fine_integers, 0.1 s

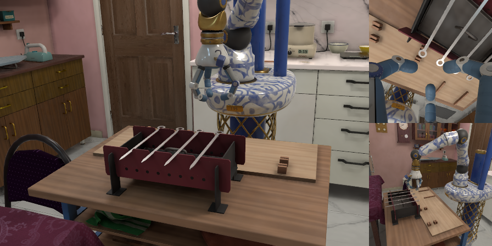R 529 53 223, 3 0 -100, 2 -100 0, 44, tips 0 -30 133, 26 15 132, -25 15 133. Base. Camera 1452 349 482, -88 -36 -32, -37 93 -4
52936,5261,22281,31391,266,427,4372,0,-3045,13260,2581,1496,13240,-2539,1463,13262,0,0,0

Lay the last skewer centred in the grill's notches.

done
